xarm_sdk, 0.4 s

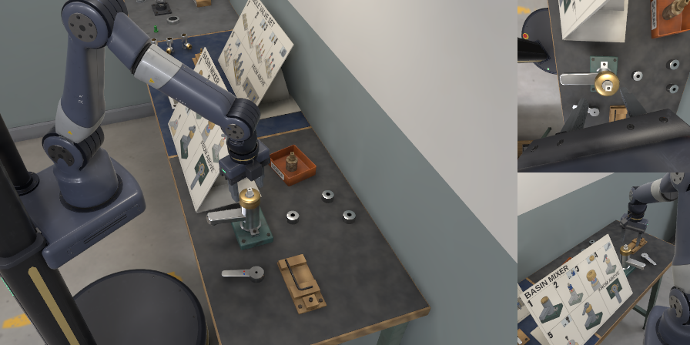R 292 -363 1055, 9 3 -100, 98 -16 8, 61. Base. Camera -256 -941 1870, 51 51 -69, 70 -72 -1
arm.set_servo_cartesian([291.5, -362.6, 1055.3, 175.3, -2.4, 81.2])
arm.set_gripper_position(471)
base.move(0.0, 0.0, 0.0)

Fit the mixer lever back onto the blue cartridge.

arm.set_servo_cartesian([262.0, -384.6, 1031.4, 168.8, -9.3, 51.9])
base.move(0.2, 0.0, 0.0)
